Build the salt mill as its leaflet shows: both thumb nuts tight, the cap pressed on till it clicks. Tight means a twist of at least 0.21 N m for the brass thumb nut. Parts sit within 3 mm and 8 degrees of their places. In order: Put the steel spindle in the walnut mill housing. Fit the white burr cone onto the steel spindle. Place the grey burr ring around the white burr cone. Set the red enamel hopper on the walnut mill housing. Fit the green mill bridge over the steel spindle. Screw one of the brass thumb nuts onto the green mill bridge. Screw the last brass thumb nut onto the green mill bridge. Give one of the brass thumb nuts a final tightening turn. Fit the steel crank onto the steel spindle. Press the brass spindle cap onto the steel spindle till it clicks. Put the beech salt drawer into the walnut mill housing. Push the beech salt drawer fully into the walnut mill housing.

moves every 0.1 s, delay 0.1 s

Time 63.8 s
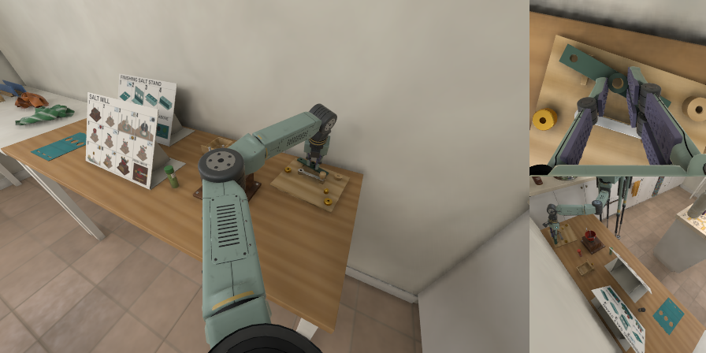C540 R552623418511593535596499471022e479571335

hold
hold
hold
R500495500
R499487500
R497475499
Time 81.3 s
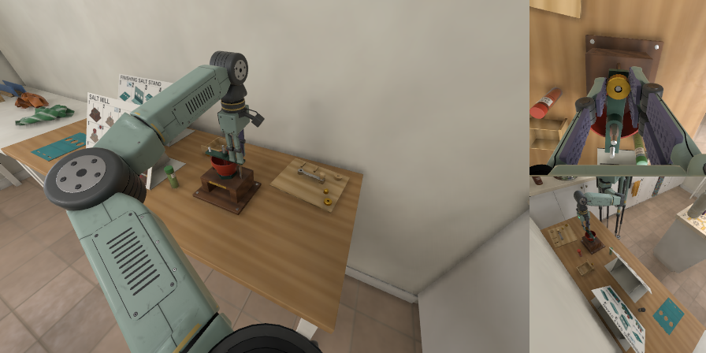C540 R481590384501600501444501417026e439554308

R499500500501553501500e500497499
R499500500501553501500
R499500500501553501500
R499500500501550501500
R499500501501530501500
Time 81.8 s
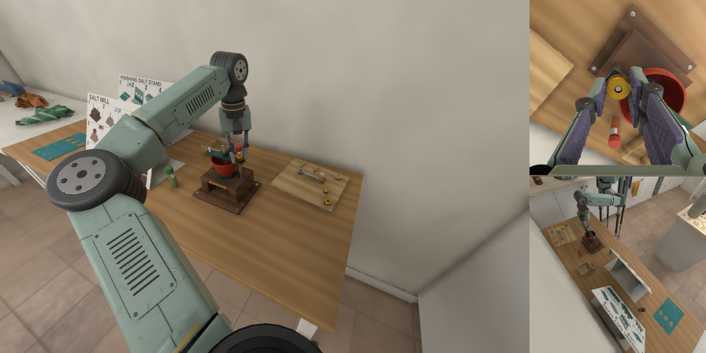C540 R481590384501600501400501502026e438556308

R499500501500511501500
hold
hold
R499500501501499501515
R499500501501499500511
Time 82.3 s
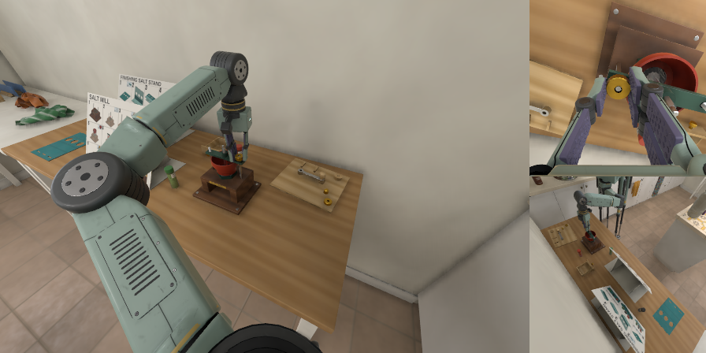C540 R481590384501600501402501520026e438556308

hold
hold
R500500499500496501500
R500500500499478500500e501493498
R500500500499459500500
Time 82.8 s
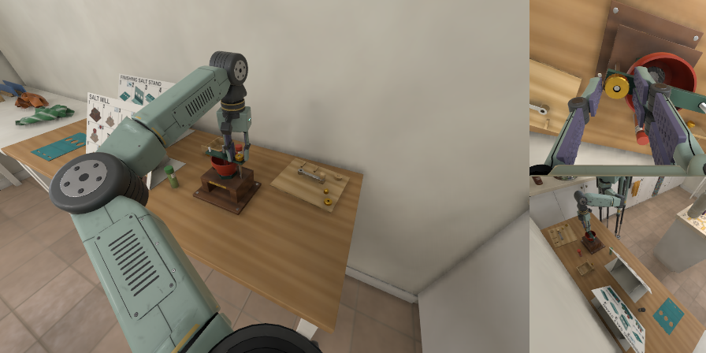C540 R481590384500600501401500513037e439555308

R500500500500450500500
R500500500500448499500
R500499500500448499500
R500500500500448499500
R500500500500448499500
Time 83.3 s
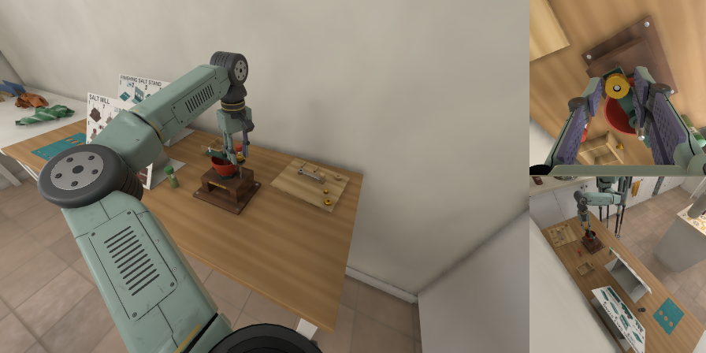C540 R481590384501600501431501428037e439551306

R500500500500448500500
R500500500500447500500
R500500500500447499500
R500500500500447499500
R500500500500448499500e501496499
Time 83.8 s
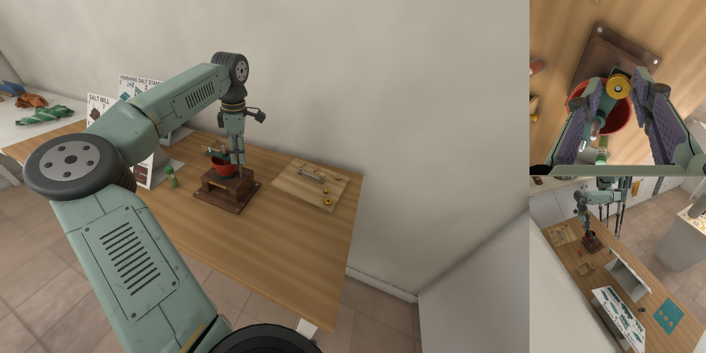C540 R481590384500600501521501402037e440545304

R500500500500449499500
R499500500500447499500e500498499
R500499500500448499500e499504501
R500500500499449499500
R500500500499448499500e502497500
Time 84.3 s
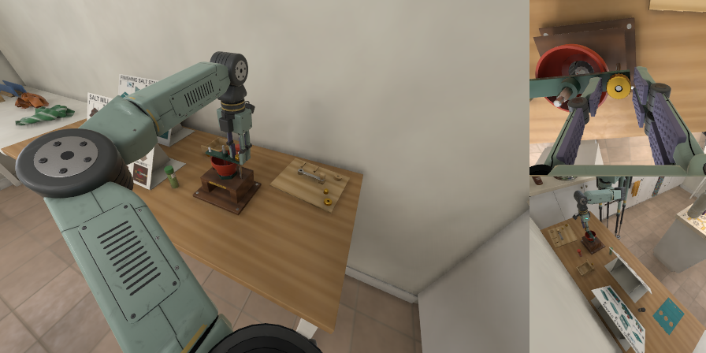C540 R481590384501600501593500462037e440545304

R500500500500447500500e499501500
R500500500500447500500
R500500500500448499500e499501500
R500500500500447499500e499503501
R500501500499447499500
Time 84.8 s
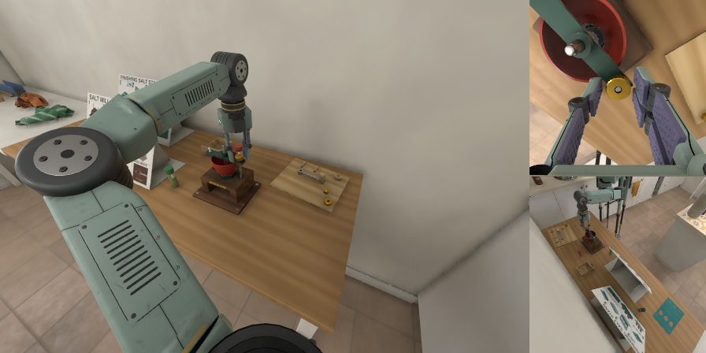C540 R481590384501600501583499555037e440545304

R500500500499447500500e500501500
R500499500500448500500
R500500500500448499500e501497499
R500500500500448499500e499503501
R500500500499448499500
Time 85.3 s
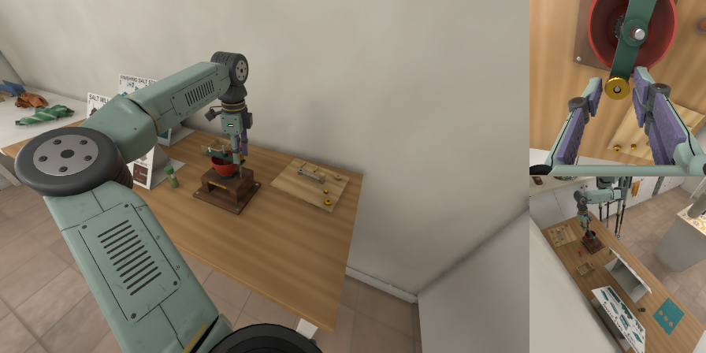C540 R481590384501600501500499600037e440545304

R500500500499452499500e502495499
R500500500500470500500
R500500500500489500500
R500500500
R500500500500500500464
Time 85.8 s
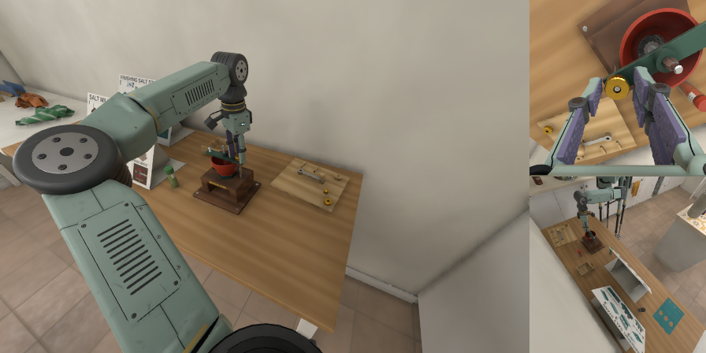C540 R481590384501600501446500584037e441543303

hold
hold
hold
hold
hold
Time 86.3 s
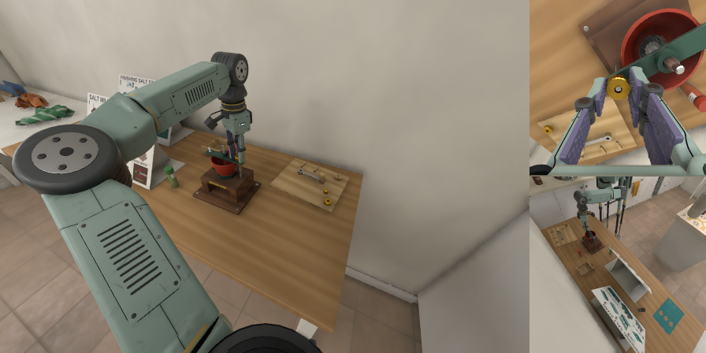C540 R481590384501600501446500584026e441543303

R499500501500504500500
R499500501501522500500
R499500501501541501500
R499500501501551501500
R500500501501553501500
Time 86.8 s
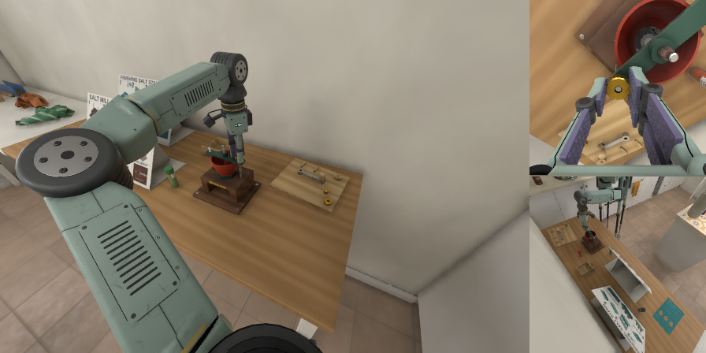C540 R481590384501600501484500599025e440546304

R500500501501553501500
R500500501501552500500
R500500501501552500500
R500500500501553501500
R500500500501552501500
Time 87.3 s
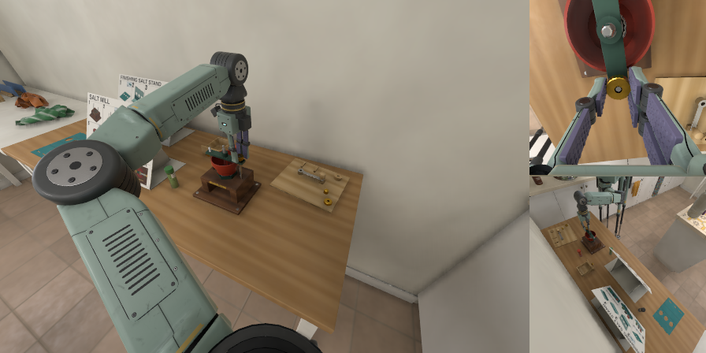C540 R481590384501600501573499568025e439551306

R500500500501552500500e498512504
R500500500500552500500
R500499500500552501500e500502501
R500499500500552501500e500495497
R500499500501553501500
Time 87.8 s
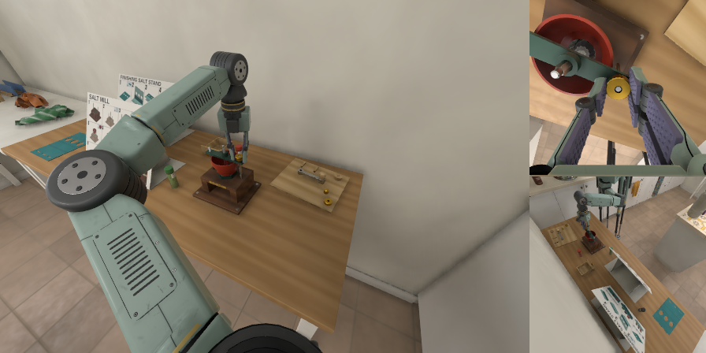C540 R481590384501600501597499477025e439554307

R500499500501553501500
R500499499500553501500e501497499
R500499499501552501500
R499499499501553501500
R499499499501552501500e499503501
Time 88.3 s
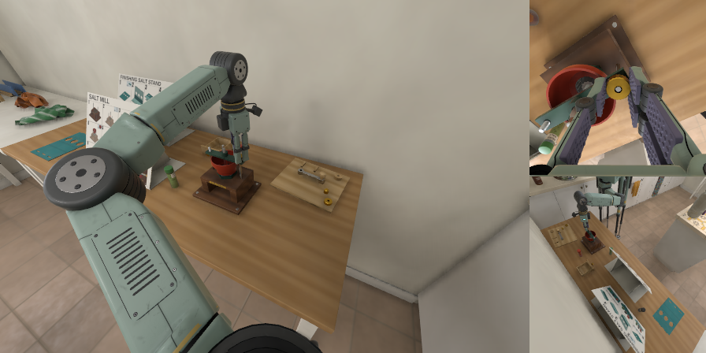C540 R481590384501600501536500407025e438555308

R499499499501553502500e501493499
R499499500501552502500
R499499500501552501500e500500500
R499499500501553501500
R499499500501552501500e500496498
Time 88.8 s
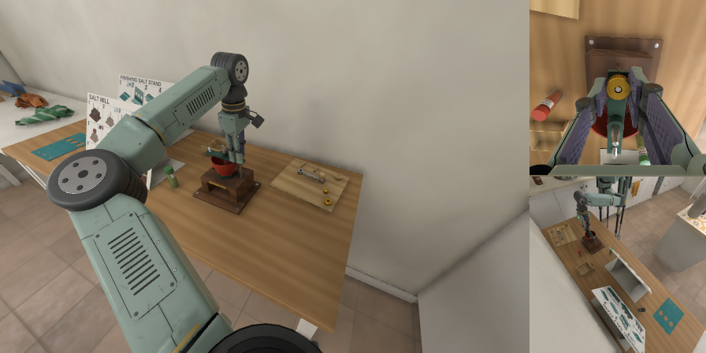C540 R481590384501600501442501419025e439555308

R499499500501552501500
R498499500501553501500e499501500
R498499500501551501500
R499499500501548501500
R499499501500531501500
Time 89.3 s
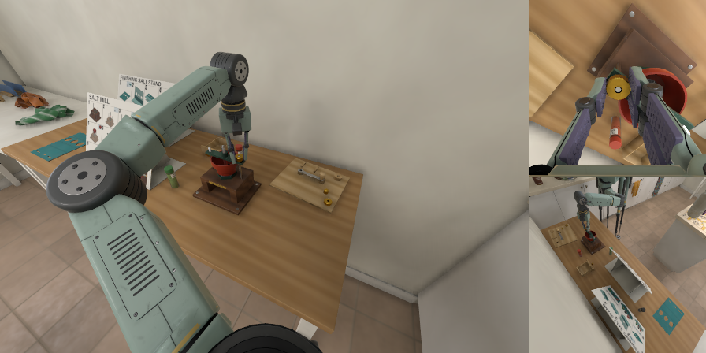C540 R481591384501600501400501502025e438557308

R499499501500512501500
hold
hold
R499499501501499500515
R499499501501499500511
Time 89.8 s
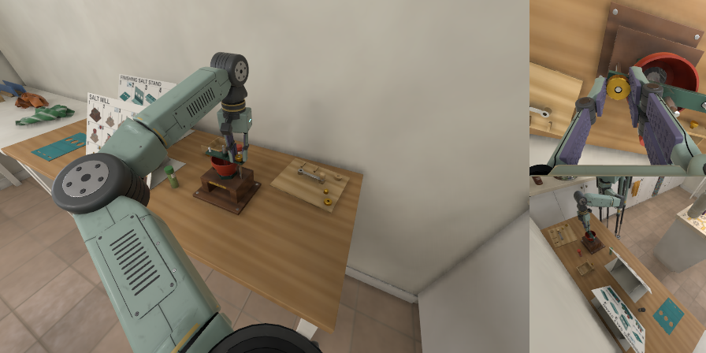C540 R481591384501600501402501521025e438557308

hold
hold
R500500500500496500500
R500500500499478500500
R500500500499458500500
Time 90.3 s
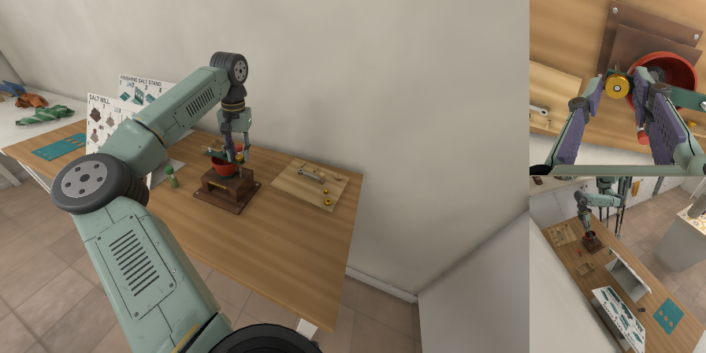C540 R481590384501600501401501515036e438556308

R500500500500449500500
R500500500500448499500
R500500500500447499500
R500500500500447499500
R500500500500449500500
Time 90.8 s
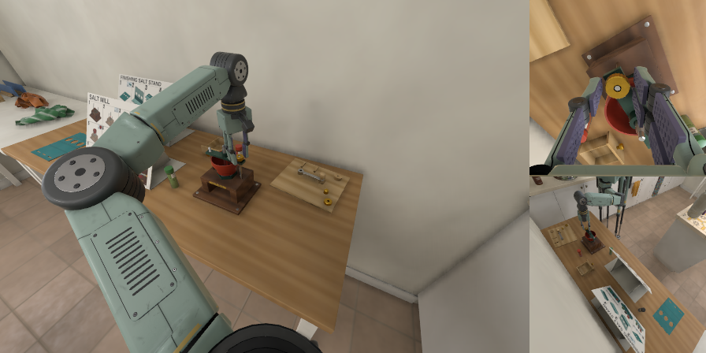C540 R481590384501600501430501428036e439552306

R500500499500448499500
R500499500500448499500
R500500500499448499500e503487495
R500500500500448499500
R500500500500447500500
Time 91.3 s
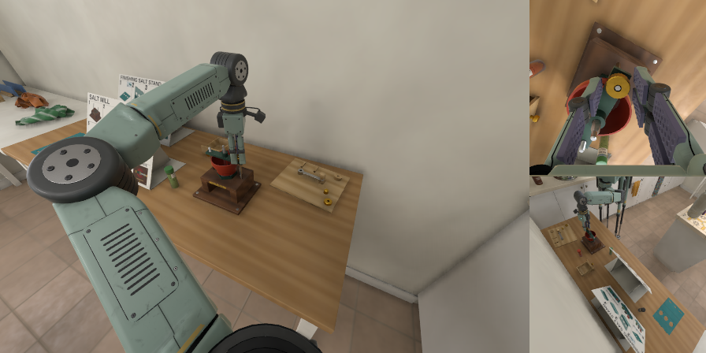C540 R481590384501600501520501402036e440546304

R500499500500447499500e501499501
R500499500500448499500
R499500500500448499500
R500500500500447499500e500501501
R500500500499447499500
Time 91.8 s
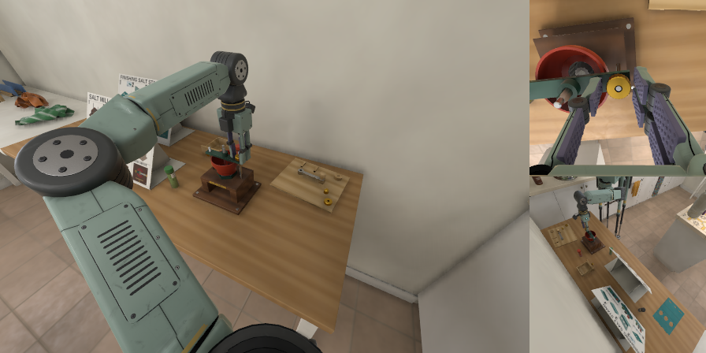C540 R481590384500600501592500462036e440544303

R500501500499447499500e500500501
R500499500500448500500e499503501
R500500500500448500500
R500501500499449500500e500501500
R500500500500447499500e499502501
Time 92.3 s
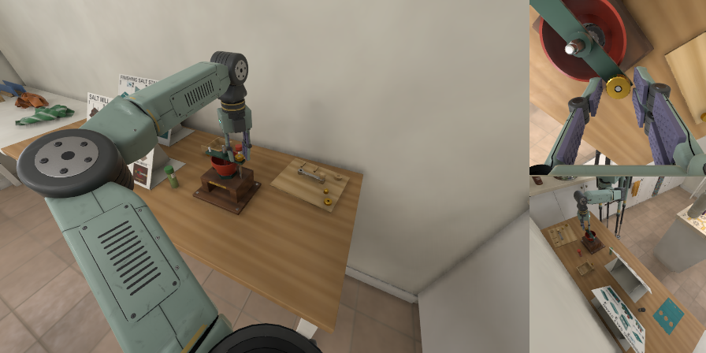C540 R481590384500600501583499556036e441544304

R500500500500448499500
R500500500500447499500e500502502
R500499500500449500500
R500501500499447499500e501496499
R500500499499447499500e502494498
